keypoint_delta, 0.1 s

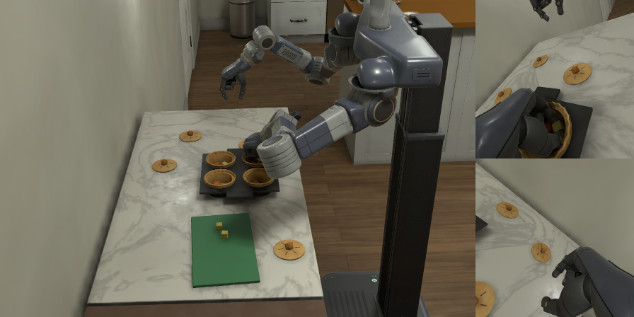R -45 868 1984, 0 100 0, -100 0 0, 21, tips 15 21 125, 16 72 125, 6 43 74, -10 40 66, -21 39 60. L 42 989 1728, 3 99 16, 73 9 -68, 4, tips 15 -33 124, 16 -61 125, 7 -44 65, -10 -42 57, -22 -41 52. Base. Camera 1021, -2 49 87, 100 3 0

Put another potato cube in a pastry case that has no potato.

R500500500495500501504500501t500500500i500500500m500500500l500500500 L500500499496500504502501498t500498499i500502500m500500501r500500500l500500500 B500500500
